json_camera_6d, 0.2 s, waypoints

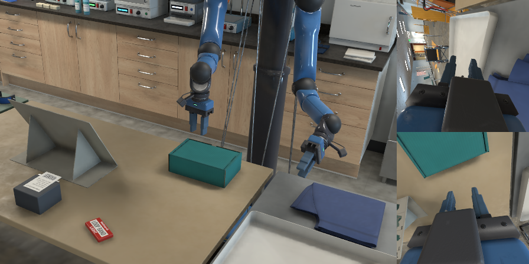R 0 -9 1714, -4 90 43, 80 28 -53, 38. L 354 131 1570, -55 72 -42, 26 63 74, 30. Base. Camera 1007, 3 -89 -45
{"right": {"position": [0.000, -0.009, 1.714], "rotation": [0.600, -0.321, 0.733, 0.799, 0.282, -0.531], "gripper": 0.038}, "left": {"position": [0.354, 0.131, 1.570], "rotation": [-0.793, -0.299, 0.531, 0.257, 0.627, 0.735], "gripper": 0.030}, "base": [0.000, 0.000, 0.000]}

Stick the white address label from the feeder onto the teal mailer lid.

{"right": {"position": [0.001, -0.009, 1.714], "rotation": [0.600, -0.321, 0.733, 0.799, 0.282, -0.531], "gripper": 0.038}, "left": {"position": [0.354, 0.131, 1.569], "rotation": [-0.793, -0.299, 0.531, 0.257, 0.627, 0.736], "gripper": 0.030}, "base": [0.018, -0.006, -0.079]}
